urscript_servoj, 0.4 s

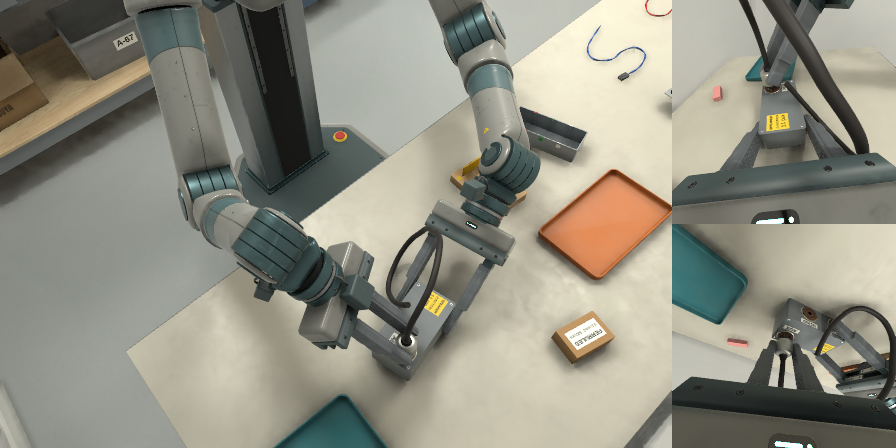R joints 36 20 4 95 -140 97 154, 744 -329 83, 53 34 -78, -54 84 0, 31. L joints 50 -4 -48 61 -110 53 -44, 715 -251 25, 18 -83 -52, -98 -21 0, 73. Torso joints 677. Camera 915 -524 787, -46 30 -83, 65 76 -8
servoj([0.6254, 0.3527, 0.0734, 1.6552, -2.4424, 1.7015, 2.6878]) # right
rq_move(194) # right
servoj([0.8676, -0.0721, -0.8304, 1.0668, -1.9247, 0.9166, -0.7742]) # left
rq_move(110) # left
set_torso([0.677])

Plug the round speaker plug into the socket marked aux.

servoj([0.6150, 0.3493, 0.0743, 1.6514, -2.4498, 1.6859, 2.6884]) # right
rq_move(214) # right
servoj([0.8674, -0.0728, -0.8303, 1.0647, -1.9246, 0.9152, -0.7771]) # left
rq_move(130) # left
